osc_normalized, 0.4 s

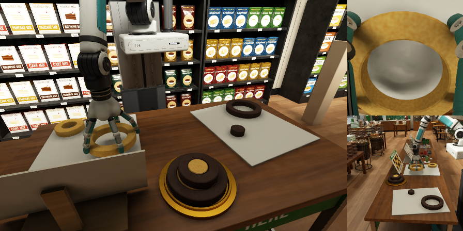R 471 -236 76, 0 0 -100, 62 78 0, 158, tips 0 -94 144, 87 -29 145, 55 75 144, -55 76 144, -88 -29 145. Base. Camera 1014 -206 431, -82 32 -48, 37 93 -1

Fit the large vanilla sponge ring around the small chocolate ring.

[0.257, 0.516, 0.175, 0.000, 0.000, 0.000, -0.98, 0.000, 0.000, 0.000, 0.005, -0.006, 0.000, 0.000, 0.000, 0.000, 0.000, 0.000, 0.000, 0.000, 0.000, 0.000, 0.000, 0.000, 0.000]
